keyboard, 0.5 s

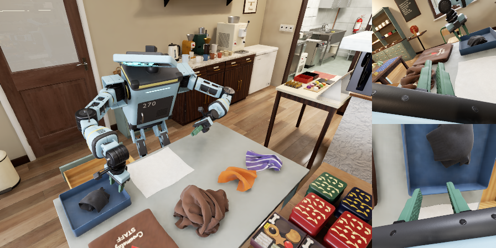R -318 731 665, -22 97 13, -79 -25 55, 47. L 48 618 934, -53 5 -85, -66 61 45, 11. Base. Camera 1649, 0 51 86, 100 0 0

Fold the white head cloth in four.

R> d84 f11 w27 k5 e9 l7 x9
